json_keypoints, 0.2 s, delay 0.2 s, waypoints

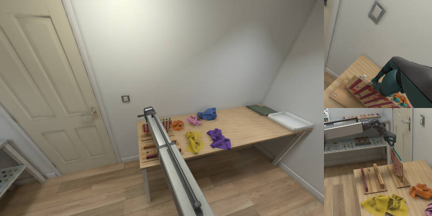R 907 94 1033, 7 -1 -100, 100 -2 7, 0, tips 15 42 122, 16 58 121, 7 33 70, -8 29 64, -17 31 56. Base. Camera 42 150 1694, 83 -20 -51, -23 -97 0
{"arm": {"points": [897.9, 94.7, 1152.5, 896.9, 94.0, 1032.1, 916.9, 93.7, 1033.6], "thumb": [15.0, 41.6, 121.7], "index": [16.3, 58.4, 121.5], "middle": [6.6, 32.9, 70.5], "ring": [-7.6, 28.9, 64.0], "little": [-16.9, 30.9, 56.4]}, "base": [0.0, 0.0, 0.000]}

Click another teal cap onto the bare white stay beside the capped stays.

{"arm": {"points": [897.8, 94.1, 1148.4, 896.8, 93.3, 1028.0, 916.7, 93.0, 1029.5], "thumb": [17.3, 57.0, 115.4], "index": [18.4, 45.7, 117.4], "middle": [6.5, 33.2, 70.6], "ring": [-7.9, 29.2, 62.8], "little": [-15.6, 30.9, 57.5]}, "base": [0.2, 0.4, -0.001]}
